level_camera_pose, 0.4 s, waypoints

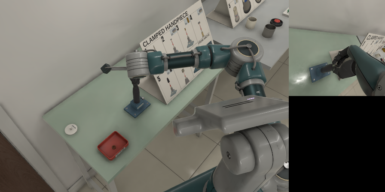R -52 707 648, 0 100 0, -4 0 100, 3, tips 15 37 124, 23 56 125, 5 55 123, -10 43 56, -22 42 51. Base. Camera 864, -2 77 64, 100 3 0
R487677412500600500496500600003t500500500i500500500m500500500r500500500l500500500 B500500500

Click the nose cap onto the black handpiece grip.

R487677412500600500496500600000t501506498i500497499m501502501
